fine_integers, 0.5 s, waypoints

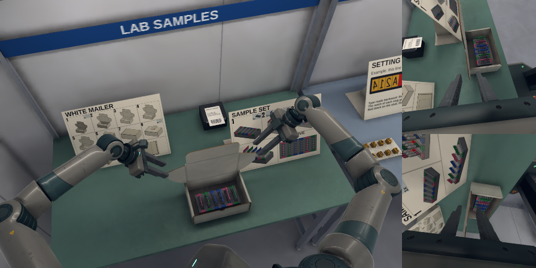R 634 -340 234, 0 58 -81, -100 -1 -1, 40. L 629 45 235, 0 -57 -82, -100 -1 1, 40. Base. Camera 13 33 1292, 57 -13 -81, -24 -97 -2
63375,-34030,23373,-18823,18515,5970,3969,62915,4517,23511,18821,-18619,5841,3977,0,0,0

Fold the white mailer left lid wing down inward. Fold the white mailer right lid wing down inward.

63136,-32718,21339,-18687,18745,5896,3369,63143,2821,21450,18764,-18690,5830,3376,-1,12,1
